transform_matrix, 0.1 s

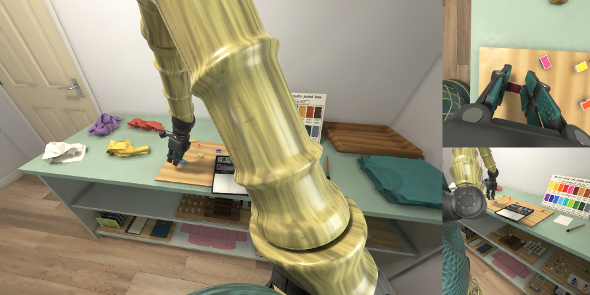R 712 -272 78, 31 16 -94, 46 -89 1, 29. Base. Head -40 36. Camera 118 -56 572, 62 -52 -59, -64 -77 0
matrix: 0.832 0.457 0.314 0.712 0.430 -0.889 0.156 -0.272 0.351 0.005 -0.936 0.078; gripper: 0.029
base: 0.000 0.000 0.000
head: -0.697 0.628

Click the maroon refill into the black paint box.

matrix: 0.802 0.518 0.297 0.676 0.489 -0.855 0.172 -0.312 0.343 0.008 -0.939 0.080; gripper: 0.018
